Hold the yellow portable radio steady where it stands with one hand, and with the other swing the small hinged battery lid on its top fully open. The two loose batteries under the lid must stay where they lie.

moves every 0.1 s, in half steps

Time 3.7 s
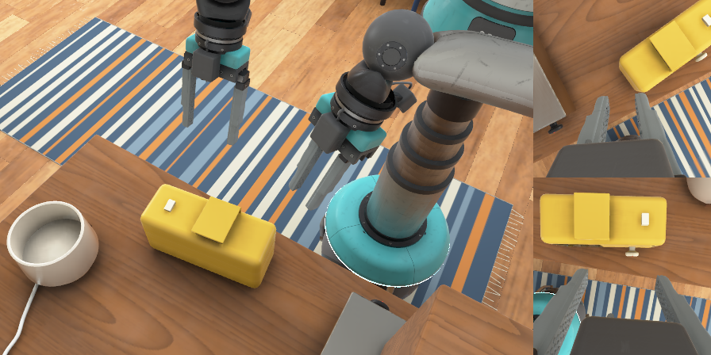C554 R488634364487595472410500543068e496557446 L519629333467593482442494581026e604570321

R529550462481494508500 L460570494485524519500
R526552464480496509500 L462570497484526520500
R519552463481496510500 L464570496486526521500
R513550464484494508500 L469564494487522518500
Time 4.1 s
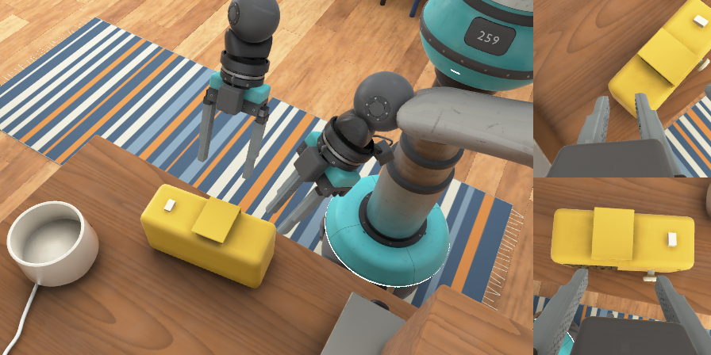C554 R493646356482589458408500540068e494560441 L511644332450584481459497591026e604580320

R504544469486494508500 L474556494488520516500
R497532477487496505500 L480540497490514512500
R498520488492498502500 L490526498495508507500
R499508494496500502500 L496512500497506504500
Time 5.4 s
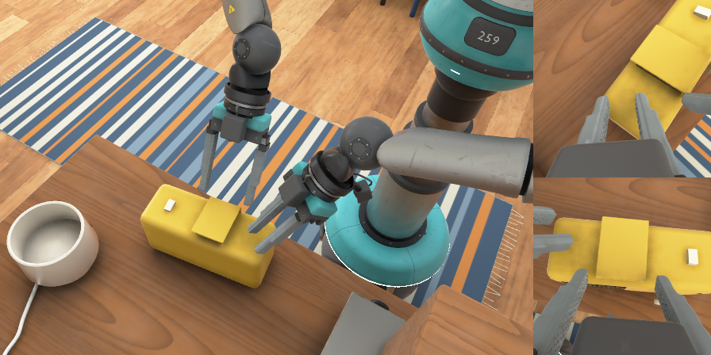C554 R493655350481585451407501537068e492566433 L504657332442579481469500595026e601591322

R496520488 L494526501
R496516488 L500524500
R497514490 L505526502
R497512495e500498484 L508532502
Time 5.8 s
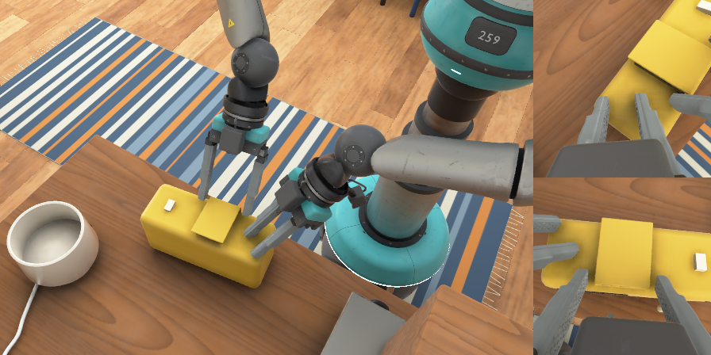C554 R492659347481585451407501537068e491567429 L503660332440578480469500595026e601593323

R498508496e502492487 L508540502
Re502494495
R496502497500500500500
R496502497
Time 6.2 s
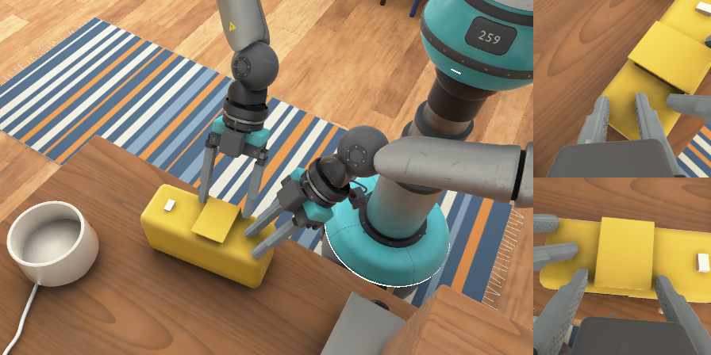C554 R492659347481585450407501537068e492566428 L503660332439577480469500595026e601594322

R497502499500500500482
R497502499
hold
hold
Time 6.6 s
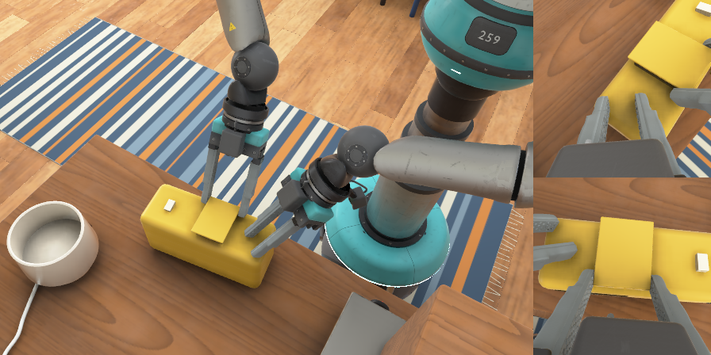C554 R492659347481585450407501537055e492566428 L503660332439577480469500595026e601594322

hold
hold
hold
R498502496500500500490
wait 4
R498496496
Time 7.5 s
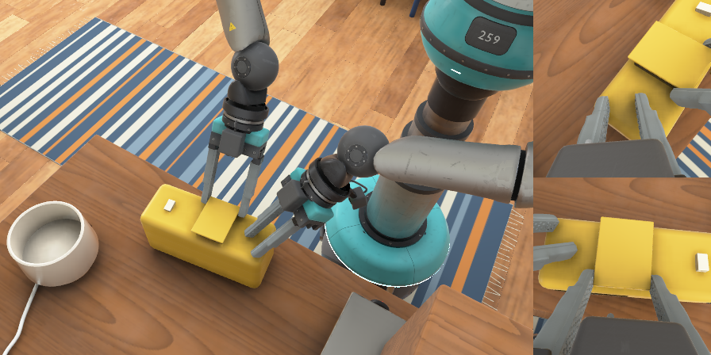C554 R492659347481585450407501537055e492566428 L503660332439577480469500595026e601594322

R498490496502500499500
R498478496504500498500
R496464493505500497500
R495460487504498498500
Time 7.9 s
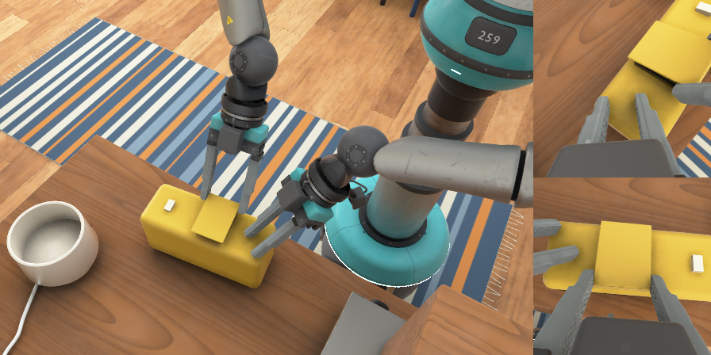C554 R492656347482587454407500537056e493561426 L503660332439577480469500595026e601594322

R492460481504498498500
R490460476504498498500
R488462470505498497500
R486466465505498497500
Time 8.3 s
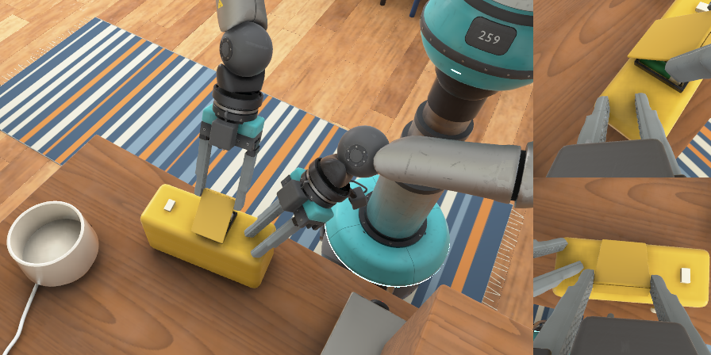C554 R490647343484590459407500537056e497552421 L503660332439577480469500595026e601594322

R485472458505498497500
R483480455505498497500
R484486452504498495500
R483494450504498498500
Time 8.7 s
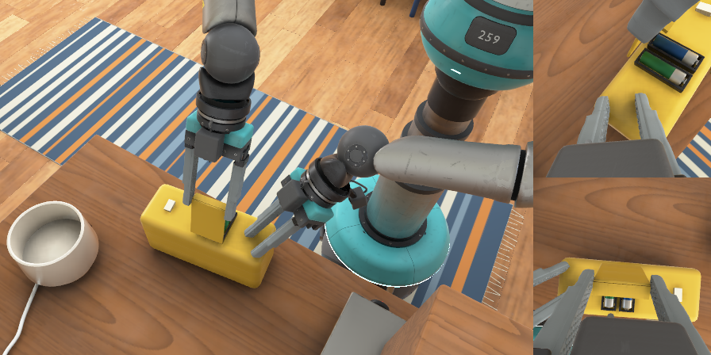C554 R487642335486592465407500537056e499552413 L503660332439577480469500595026e601594322

R485500454504498498500
R487506459503498496500
R491508466501498497500
R494508476
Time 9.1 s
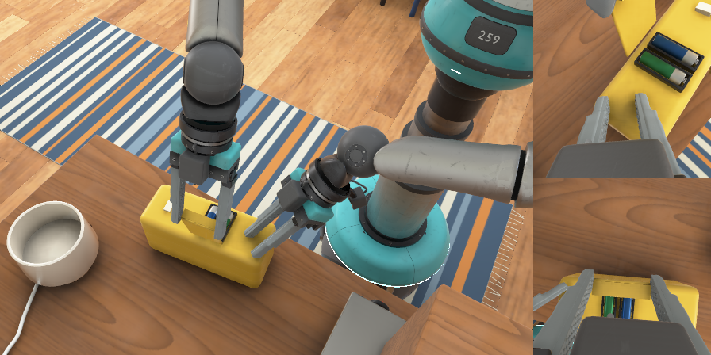C554 R484642328487594469407500537056e499555406 L503660332439577480469500595026e601594322

R497508481
R500506487497500499500
hold
hold
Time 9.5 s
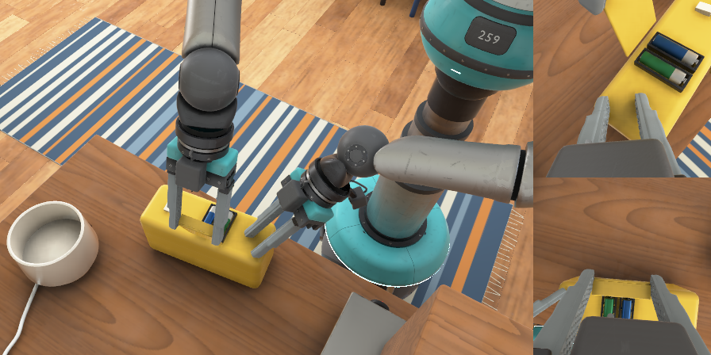C554 R483643326488594469407500537055e500556404 L503660332439577480469500595026e601594322

R502504492497500499516
hold
hold
R496506500
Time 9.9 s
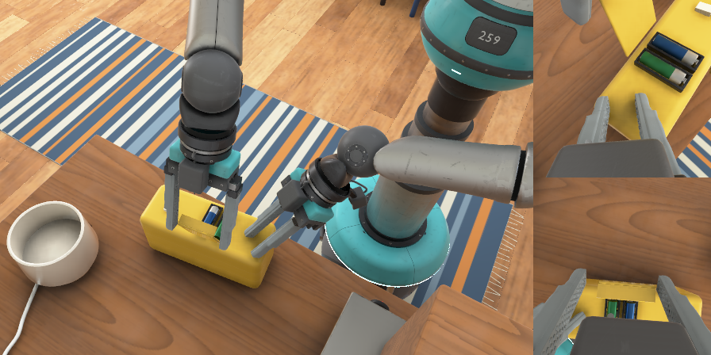C554 R484643325488594468407500537071e500556404 L503660332439577480469500595026e601594322

R495504503500500500508 L508538502
R496496502 L503518501
R497484504 L500492500
R501468511 L509462500
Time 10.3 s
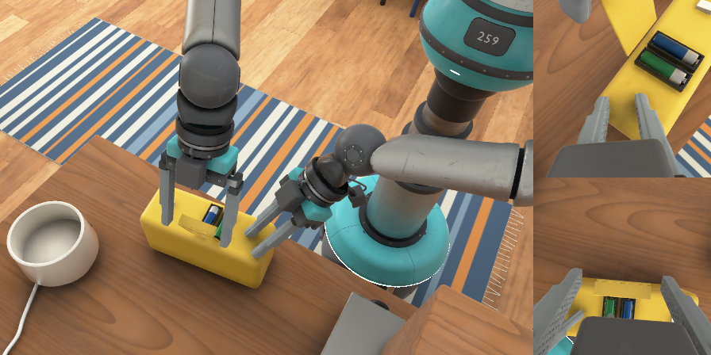C554 R484640326488594468407500537079e500556405 L503659332441579481469500595026e601593323

R504454516 L523430501500502500540
R507450521 L546426501500502500540
R505452527 L561432499502500499540
R503458532 L566444501500500500540
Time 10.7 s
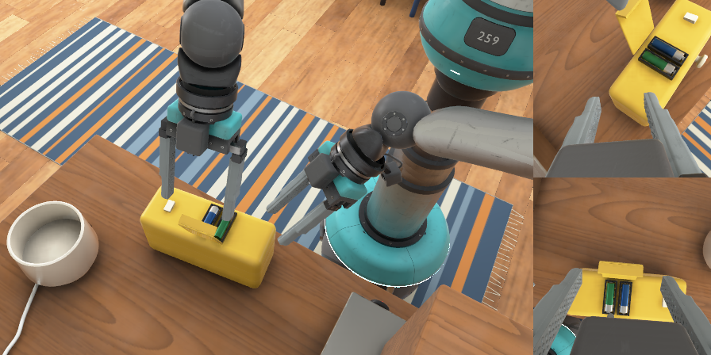C554 R485629331488594468407500537079e500550413 L514643332441579481470500595048e609583317

R503466532 L560460502500500500536
R502478524 L541474501
R500488516 L522486499
R499496507
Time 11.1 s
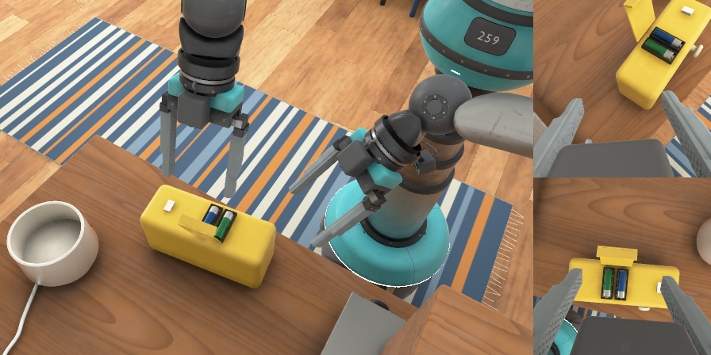C554 R485625336488594468407500537079e500548419 L522638332441579481469500595080e618578314

R499500503 L502500499
hold
hold
hold
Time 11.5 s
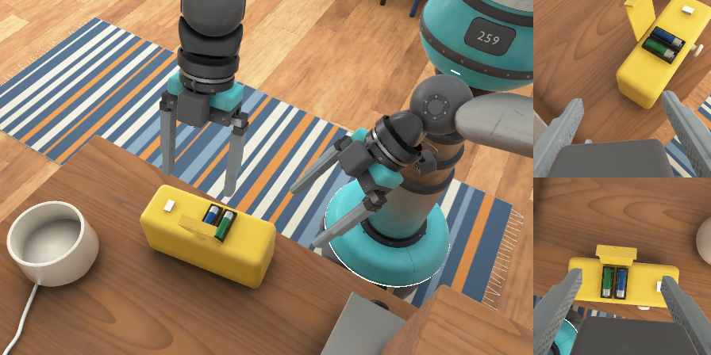C554 R485625336488594468407500537079e500548419 L522638332441579481469500595080e618578314

hold
hold
hold
hold
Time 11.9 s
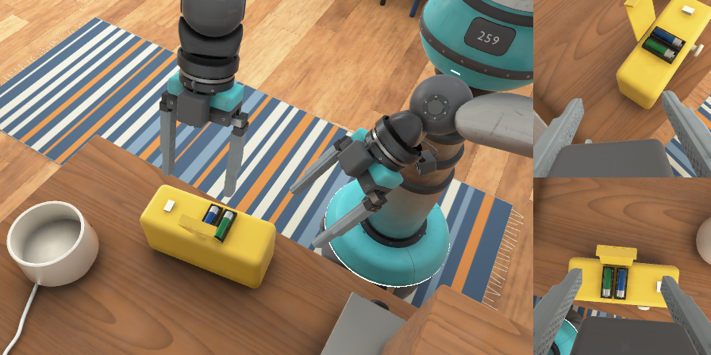C554 R485625336488594468407500537079e500548419 L522638332441579481469500595080e618578314

done
